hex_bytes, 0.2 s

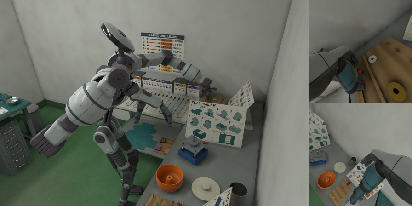R -28 553 789, 1 100 0, 99 -1 -11, 119, tips 21 -14 152, 30 130 154, 6 130 155. L 504 1110 1952, -7 100 3, -44 -1 -90, 13, tips 24 -34 133, 26 -82 135, 9 -54 93. Base. Camera 1127, -2 51 86, 100 3 0

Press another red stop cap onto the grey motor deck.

8008008008008008000008008008008008008008008008008077FD860800800800E28800800800800800800800800800800800800
